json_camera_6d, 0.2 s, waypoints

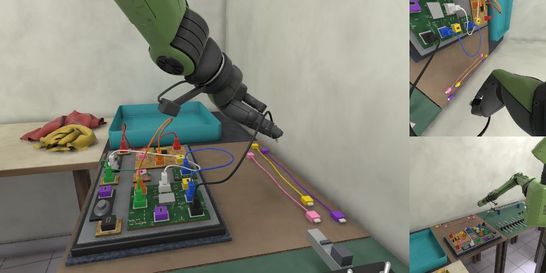R 115 -9 479, 83 56 5, -4 -4 100, 7, tips 12 30 126, 15 61 127, 7 44 72, -10 40 64. Base. Camera 359, -1 -95 -32
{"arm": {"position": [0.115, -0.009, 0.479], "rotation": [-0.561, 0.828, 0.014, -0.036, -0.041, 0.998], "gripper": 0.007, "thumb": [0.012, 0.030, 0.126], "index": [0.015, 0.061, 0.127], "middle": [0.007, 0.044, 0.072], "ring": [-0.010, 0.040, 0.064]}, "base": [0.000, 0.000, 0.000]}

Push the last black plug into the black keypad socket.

{"arm": {"position": [0.142, -0.018, 0.480], "rotation": [-0.581, 0.786, 0.212, 0.038, -0.233, 0.972], "gripper": 0.000, "thumb": [0.014, 0.039, 0.124], "index": [0.016, 0.052, 0.125], "middle": [0.007, 0.044, 0.072], "ring": [-0.010, 0.040, 0.064]}, "base": [0.000, 0.000, 0.000]}
